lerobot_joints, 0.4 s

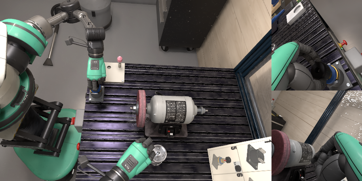R joints 75 47 -46 92 111 -41 -30, 621 -83 231, 32 62 -71, 42 58 70, 0, tips 21 44 80, 17 48 125, 6 44 75, -10 40 66, -22 39 60. L joints 58 70 -31 131 107 -79 -21, 366 157 116, 0 0 -100, -21 98 0, 35, tips 15 -22 124, 23 -72 126, 6 -72 125, -10 -43 56, -22 -42 50. Torso joints 203. Base. Camera 570 -249 893, -2 47 -88, 98 19 8
{"right_j1.pos": 75.2, "right_j2.pos": 47.1, "right_j3.pos": -46.0, "right_j4.pos": 92.1, "right_j5.pos": 110.8, "right_j6.pos": -40.9, "right_j7.pos": -30.1, "right_grip.pos": 0, "right_thumb_x.pos": 21.2, "right_thumb_y.pos": 44.2, "right_thumb_z.pos": 80.5, "right_index_x.pos": 17.1, "right_index_y.pos": 48.0, "right_index_z.pos": 124.6, "right_middle_x.pos": 6.1, "right_middle_y.pos": 43.7, "right_middle_z.pos": 74.5, "right_ring_x.pos": -9.8, "right_ring_y.pos": 39.9, "right_ring_z.pos": 65.8, "right_little_x.pos": -22.0, "right_little_y.pos": 38.8, "right_little_z.pos": 59.8, "left_j1.pos": 58.4, "left_j2.pos": 70.1, "left_j3.pos": -30.8, "left_j4.pos": 131.2, "left_j5.pos": 106.6, "left_j6.pos": -78.8, "left_j7.pos": -21.5, "left_grip.pos": 37, "left_thumb_x.pos": 15.1, "left_thumb_y.pos": -21.6, "left_thumb_z.pos": 124.3, "left_index_x.pos": 23.4, "left_index_y.pos": -72.2, "left_index_z.pos": 125.5, "left_middle_x.pos": 6.0, "left_middle_y.pos": -71.5, "left_middle_z.pos": 125.4, "left_ring_x.pos": -10.0, "left_ring_y.pos": -43.1, "left_ring_z.pos": 55.5, "left_little_x.pos": -22.0, "left_little_y.pos": -42.1, "left_little_z.pos": 50.5, "t1.pos": 203.5, "forward.pos": 0.0, "left.pos": 0.0, "turn_left.pos": 0.0}

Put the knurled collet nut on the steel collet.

{"right_j1.pos": 75.0, "right_j2.pos": 47.1, "right_j3.pos": -46.0, "right_j4.pos": 92.2, "right_j5.pos": 110.8, "right_j6.pos": -40.8, "right_j7.pos": -30.2, "right_grip.pos": 0, "right_thumb_x.pos": 21.1, "right_thumb_y.pos": 44.3, "right_thumb_z.pos": 80.5, "right_index_x.pos": 16.7, "right_index_y.pos": 47.7, "right_index_z.pos": 124.6, "right_middle_x.pos": 6.3, "right_middle_y.pos": 43.3, "right_middle_z.pos": 74.3, "right_ring_x.pos": -9.8, "right_ring_y.pos": 39.9, "right_ring_z.pos": 65.7, "right_little_x.pos": -22.0, "right_little_y.pos": 38.8, "right_little_z.pos": 60.1, "left_j1.pos": 68.3, "left_j2.pos": 50.4, "left_j3.pos": -39.9, "left_j4.pos": 113.0, "left_j5.pos": 118.0, "left_j6.pos": -106.9, "left_j7.pos": -62.1, "left_grip.pos": 22, "left_thumb_x.pos": 16.2, "left_thumb_y.pos": -42.6, "left_thumb_z.pos": 119.2, "left_index_x.pos": 22.5, "left_index_y.pos": -60.3, "left_index_z.pos": 122.6, "left_middle_x.pos": 6.0, "left_middle_y.pos": -60.7, "left_middle_z.pos": 122.1, "left_ring_x.pos": -10.1, "left_ring_y.pos": -43.4, "left_ring_z.pos": 55.5, "left_little_x.pos": -21.3, "left_little_y.pos": -41.2, "left_little_z.pos": 50.9, "t1.pos": 204.4, "forward.pos": 0.1, "left.pos": 0.0, "turn_left.pos": 0.0}
